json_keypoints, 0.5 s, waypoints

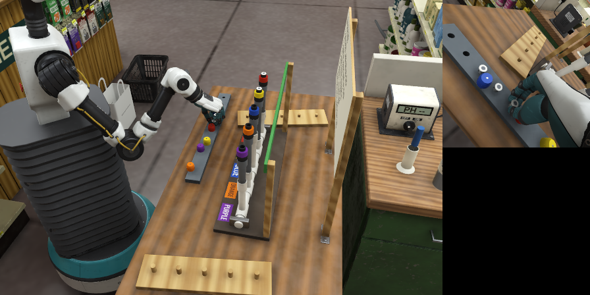R 508 -315 33, 0 0 -100, 94 -35 0, 4, tips 15 38 125, 24 58 126, 6 55 125, -10 40 62, -21 39 56. Base. Camera 31 -1376 906, 33 68 -65, 89 -46 -3
{"arm": {"points": [507.5, -314.6, 152.7, 496.5, -310.6, 32.7, 518.8, -318.9, 32.7], "thumb": [15.0, 37.8, 124.7], "index": [23.9, 57.7, 125.8], "middle": [5.9, 55.5, 125.3], "ring": [-10.0, 40.3, 62.4], "little": [-21.0, 39.3, 56.0]}, "base": [0.0, 0.0, 0.000]}

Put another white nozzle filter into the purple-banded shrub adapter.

{"arm": {"points": [524.2, -322.6, 214.6, 519.0, -320.9, 94.3, 537.6, -328.2, 95.0], "thumb": [15.0, 43.8, 123.7], "index": [23.2, 53.8, 124.0], "middle": [5.7, 53.5, 124.2], "ring": [-10.0, 41.3, 60.4], "little": [-21.0, 40.3, 55.0]}, "base": [0.1, 0.0, 0.000]}
